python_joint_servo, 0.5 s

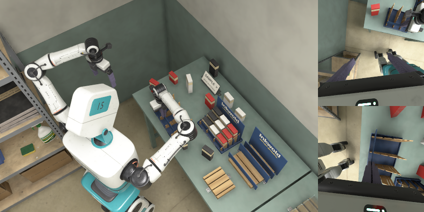R joints 98 10 -101 80 -81 82 1, 483 -6 119, 1 0 -100, 92 -38 1, 2. L joints -10 138 40 101 -38 98 -143, 347 270 412, 0 0 -100, 0 -100 0, 128. Torso joints 405. Base. Camera -188 -675 1716, 37 39 -84, 62 -78 -8
right.servo_j([1.703, 0.174, -1.761, 1.402, -1.419, 1.430, 0.024])
right.gripper.move(0.002)
left.servo_j([-0.168, 2.410, 0.696, 1.771, -0.668, 1.713, -2.490])
left.gripper.move(0.128)
torso.move(0.405)
base.move(0.000, 0.000, 0.000)

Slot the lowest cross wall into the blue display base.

right.servo_j([1.671, 0.174, -1.776, 1.399, -1.438, 1.400, 0.022])
right.gripper.move(0.000)
